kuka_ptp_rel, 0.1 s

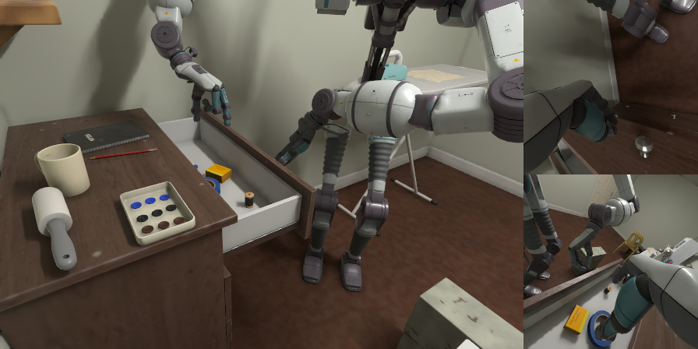R joints 31 117 -63 120 -4 35 48, 324 -503 217, 8 10 -99, 33 94 12, 68, tips 22 -2 153, 22 118 155, 8 54 93. L joints 87 4 -119 119 29 -49 -56, 292 -287 69, 55 -58 -60, 81 21 55, 0, tips 21 -49 153, 30 -64 154, 6 -63 154. Torso joints 487. Camera 1162 -179 557, -84 -16 -52, -21 98 4

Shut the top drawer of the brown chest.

R: PTP_REL {A1 -0.03, A2 -0.06, A3 0.02, A4 -0.13, A5 0.00, A6 0.11, A7 0.01}
R: GRIP(67.8)
L: PTP_REL {A1 0.13, A2 -0.26, A3 0.08, A4 -0.42, A5 0.38, A6 0.22, A7 -0.14}
